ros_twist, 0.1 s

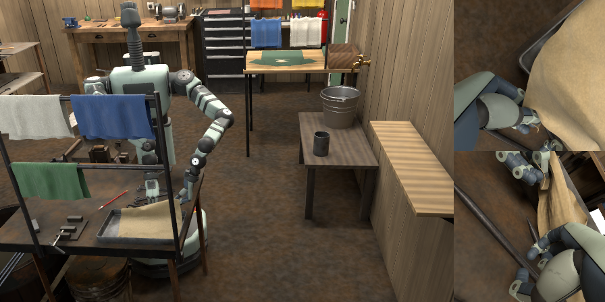R 502 64 718, -1 -1 -100, 100 6 -2, 7, tips 14 25 90, 15 53 92, 5 36 57, -8 35 50. L 566 143 776, 14 -90 -41, -22 -43 88, 0, tips 12 -39 105, 19 -44 106, 3 -38 104, -11 -38 102. Base. Camera 1912 309 1724, -88 4 -47, 7 100 -4

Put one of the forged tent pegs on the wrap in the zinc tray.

right_twist: {linear: {x: -0.003, y: 0.003, z: -0.003}, angular: {x: 0.00, y: 0.00, z: 0.00}}
right_gripper: {position: 0.007}
right_thumb: {thumb_x: 0.000, thumb_y: 0.000, thumb_z: 0.000}
right_index: {index_x: 0.000, index_y: 0.000, index_z: 0.000}
right_middle: {middle_x: 0.000, middle_y: -0.003, middle_z: 0.010}
right_ring: {ring_x: 0.000, ring_y: -0.007, ring_z: 0.019}
left_twist: {linear: {x: 0.000, y: 0.000, z: 0.000}, angular: {x: 0.00, y: 0.00, z: 0.00}}
left_gripper: {position: 0.000}
left_thumb: {thumb_x: 0.000, thumb_y: 0.000, thumb_z: 0.000}
left_index: {index_x: 0.000, index_y: 0.000, index_z: 0.000}
left_middle: {middle_x: 0.000, middle_y: 0.000, middle_z: 0.000}
left_ring: {ring_x: 0.000, ring_y: 0.000, ring_z: 0.000}
cmd_vel: {linear: {x: 0.000, y: 0.000}, angular: {z: 0.00}}
